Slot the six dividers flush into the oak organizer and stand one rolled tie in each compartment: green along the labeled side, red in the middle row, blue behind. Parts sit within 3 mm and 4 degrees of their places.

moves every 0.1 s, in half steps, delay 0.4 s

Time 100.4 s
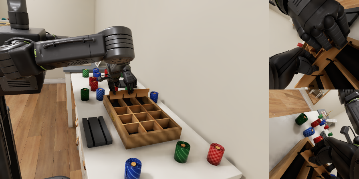C521 R482594472523597509463500593004t513530605i520547605m506546606r492534556l482533550e490518381 L504595481524597509463500593000t513466604i521454606m506454605r492465547l482465542e426542540

Rm496482488r500500498l501500498
Rr500500498
R497500500m498481488r500500498l500500498
hold
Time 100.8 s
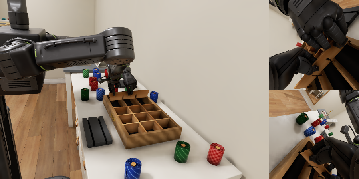C521 R482595472523597509463500593000t513533605i521545605m506546605r492534553l482533548e490518381 L504596481523597509463500593000t513466604i521454606m506454605r491464547l482465542e426542539

Rr500500498l500500498 L499502498
R498502501498500501500 L499504498498500501500
R498506501 L499508498
R498510501i494477487r499501498l500501499 L497512500
L497510500
R499506498
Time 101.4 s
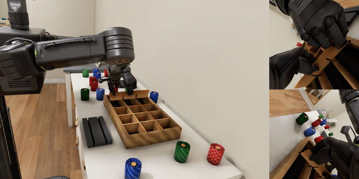C521 R482595472523597509463500593000t513534604i520546605m505546605r492534550l482533546e490518381 L504596481523597509463500593000t513466604i521454606m506454605r491464547l482465542e426542539

hold
Rt507540472r500501499l500501499
hold
hold
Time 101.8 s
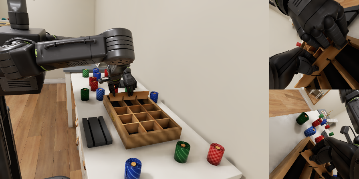C521 R482596472522597509463500593000t513533604i520546605m505546605r491535548l482534544e490519382 L504598481522597508463501593000t513466604i521454606m506454605r491464547l482465542e426543539

R494514499504500502500 L496514501505500503500
R493528501508500504500 L493528501509500505500
R493530501 L494530502
R496520501505500503500 L497520500
R497512500 L498512501
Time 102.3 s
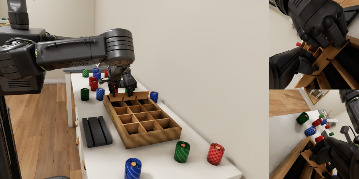C521 R482597472522597509463500593000t513534604i520546605m505546605r491536547l482535543e490519382 L504598481522597508463501593000t513466604i521454606m506454605r491464547l482465542e426543539

R497508500 L499508498
R499506496 L500506497
R501504494 L501504494
R501502492 L501504492
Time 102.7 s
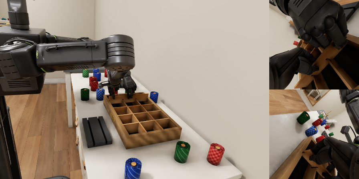C521 R481601473520597512463496593000t513534604i520546605m505546605r491536547l482535543e491524381 L504602481520597512463496593000t513466604i521454606m506454605r491464547l482465542e427544538

R499502493 L501502492i493524486
R499502496 L499502496
R497504500i494476486 L499504498
hold
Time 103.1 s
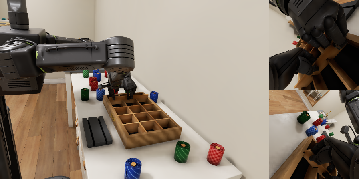C521 R482602472519597513463495593000t513534604i520546605m505546605r491536547l482535543e491525381 L504603481520597512463496593000t513466604i521454606m506454605r491464547l482465542e428545538

hold
hold
hold
R496508498 L496508498
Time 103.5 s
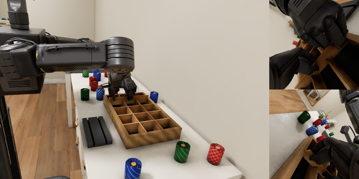C521 R482603472519597513463495593000t513534604i520546605m505546605r491536547l482535543e491525381 L504604481520597512463496593000t513466604i521455606m506454605r491464547l482465542e428545538

R496516498500500497500 L496516498
R497524500 L497524500
R499528498 L499526498
R499524498 L499522498
R497518497 L497518497
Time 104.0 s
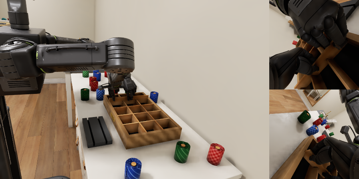C521 R482604472520597513463495593000t513534604i520546605m505546605r491536547l482535543e491526381 L504605481520597512463496593000t513466604i521455606m506454605r491464547l482465542e428546538

hold
hold
Rt508540473i494475485m498481488
hold
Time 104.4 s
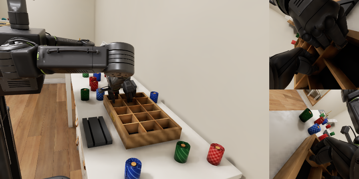C521 R482607472520597513463496593000t513534604i520546605m505546605r491536547l482535543e492529381 L504608481520597512463496593000t513467604i521455606m506454605r491464547l482465542e428547537

hold
R499500498t504522490i497487494m499490495 Lt503477490i497513495m499510495
Rt499500500i501500500m500499500 L499500498t500499500i500501500m500501500
R499498498t500499500i500501500m500501500 L499498498t500501500i499499500m500499500
R499494498t500499500i500501500m500501500 L499494498t500501500i498498500m500498500
R499480498t500499499i499501499m500502499 L499476498t500501499i500498499m500498499e501482502
R497460497500502500500t500498499i500502499m500502499e496464498 L497450500t500501499i500497499m500497499
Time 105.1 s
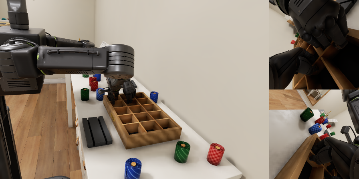C521 R482608472521597513463496593000t513533604i520546605m505546605r491536547l482535543e492530381 L504609481520597512463496593000t513467605i521455606m506454605r491464547l482465542e428548537

R499438496500510503500t500491499i500508499m500509499r500500501l500499502e494452492 L494420505498494501500t500508499i500492499m500492500r500501503l500501503
R500424490498518507500t500486500i500514500m500513500r500498505l501498503 L488402517495486504500t500512500i499487500m500487501
R505420475499526511500t500483500i500517500m500517500l500498505 L475408546494480508500t500516500i499484500m500483501r500502506l501502505
R512428457497532513500t500483501i500517501m500517501r500499503l500500503 L461428576490478510500t500517500i499483500m500482500r500500503l501501502
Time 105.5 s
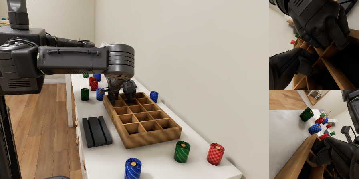C521 R482607472521597513463496593005t512531604i520548605m506549605r491536547l482535543e492528381 L504608481520597512463496593005t513470605i521452605m506452605r491464547l482465542e428546537

R519448435496534514500t500483500i500517500m500518500r500500502l500500502 L447456600489476512500t500518500i500483500m500482500r500500503
R525468423496536514500t500482500i500516500m500518500r500500502l501500501 L436478609489474512500t500518500i500483500m500482500r500500502l500500501e412492553
R527484413497536515500t500486500i500513500l501499502 L419492600490474510500t500515500m500487500e401490552
R522494415497536515500r500500502l500500501 L401498578490474510500i500492500r500500502
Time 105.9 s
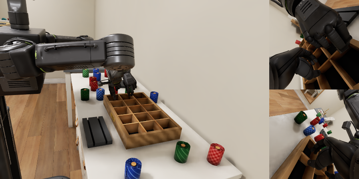C521 R482597471519598510471495596030t512519604i520561605m506561605r492534551l482533546e491522378 L502595484518598512458497591028t513481605i520440605m506440605r491465550l482466546e425540540

R497498446494536515500r500500502l500500501 L385500539492476512500l500500501
R467500485494536515500l500500501 L374500504490476513500r500500501l500500501
R449500526496536514500e512502540 L374500481490476513500l500500501
R442500549497534513500e518508563 L379500472490476510500r500501501l501500501
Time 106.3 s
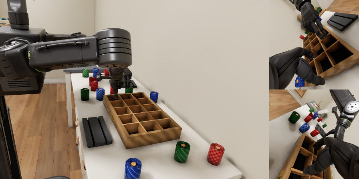C521 R486590460513599506490495599072t512497605i520582606m506583605r492534553l482533549e488518365 L493590500511599508446500584071t513502605i520419605m506418605r491466554l482467548e411538549

R449500554498528510500 L396500471492482509500l501500501
R457498548498520507500 L417500474494488508500
R471498528 L446500482
R484500513501506502500
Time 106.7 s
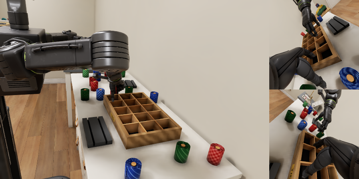C521 R482590455504600501513498599078t512494605i520585606m506585605r492534555l482533550e488519364 L472590503504600503434500575078t513506605i520416605m506415605r491466555l482467549e390537556

L489500493498498501500
hold
R499498498 L497498497
hold
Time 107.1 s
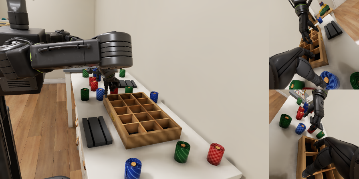C521 R476590462501600499524501597078t512494605i520585606m506585605r492534555l482533550e490520371 L460590499501600500429500570078t513506605i520416605m506415605r491466556l482467550e382537557

B500503500
B500512500
B500526500
B499539500
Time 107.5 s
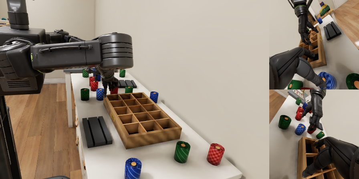C521 R475590463500600500525500597078t512494605i520585606m506585605r492534555l482533550e490521372 L458590499500600500428500569078t513506605i520416605m506415605r491466556l482467550e381537557

B499548500
B499554500
B499556500
B499555500
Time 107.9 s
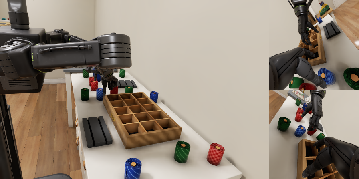C521 R472590471500600501525499597078t512494605i520585606m506585605r492534555l482533550e486521381 L455590507500600500428500570078t513506605i520416605m506415605r491466556l482467550e377537566

B499550500
B500541500
B500530500
B500517500
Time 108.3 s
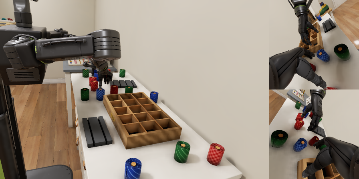C521 R463590494500600500525500597078t512494605i520585606m506585605r492534555l482533550e478521402 L446590530500600499428501569078t513506605i520416605m506415605r491466556l482467550e369537587

hold
hold
hold
hold
